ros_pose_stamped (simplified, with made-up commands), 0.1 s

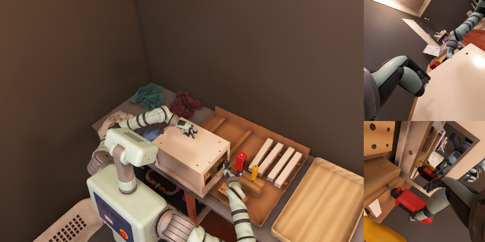R 553 -171 175, 96 2 -27, -2 100 0, 72, tips 13 -3 104, 18 81 105, 3 81 105. L 507 60 296, 16 -45 -88, -29 83 -47, 0, tips 18 -37 67, 14 -40 105, 5 -37 62. Base. Camera -223 -627 1373, 50 52 -69, 65 -75 -9
right_pose: {position: {x: 0.5527, y: -0.1707, z: 0.1755}, orientation: {x: -0.010, y: 0.798, z: 0.007, w: 0.603}}
right_gripper: {position: 0.0717}
right_thumb: {thumb_x: 0.0129, thumb_y: -0.0029, thumb_z: 0.1044}
right_index: {index_x: 0.0179, index_y: 0.0814, index_z: 0.1052}
right_middle: {middle_x: 0.0032, middle_y: 0.0813, middle_z: 0.1050}
left_pose: {position: {x: 0.5068, y: 0.0602, z: 0.2961}, orientation: {x: -0.164, y: 0.956, z: -0.240, w: 0.041}}
left_gripper: {position: 0.0000}
left_thumb: {thumb_x: 0.0178, thumb_y: -0.0372, thumb_z: 0.0673}
left_index: {index_x: 0.0144, index_y: -0.0403, index_z: 0.1046}
left_middle: {middle_x: 0.0053, middle_y: -0.0368, middle_z: 0.0623}
base: {forward: 0.0000, left: 0.0000, turn_left: 0.000}

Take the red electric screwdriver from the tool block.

right_pose: {position: {x: 0.5680, y: -0.1705, z: 0.1709}, orientation: {x: -0.013, y: 0.798, z: 0.010, w: 0.602}}
right_gripper: {position: 0.0714}
right_index: {index_x: 0.0179, index_y: 0.0815, index_z: 0.1052}
right_middle: {middle_x: 0.0033, middle_y: 0.0814, middle_z: 0.1050}
left_pose: {position: {x: 0.5070, y: 0.0603, z: 0.2960}, orientation: {x: -0.164, y: 0.956, z: -0.241, w: 0.041}}
left_thumb: {thumb_x: 0.0178, thumb_y: -0.0373, thumb_z: 0.0671}
left_index: {index_x: 0.0142, index_y: -0.0406, index_z: 0.1050}
left_middle: {middle_x: 0.0044, middle_y: -0.0364, middle_z: 0.0623}
base: {forward: 0.0001, left: 0.0000, turn_left: 0.000}
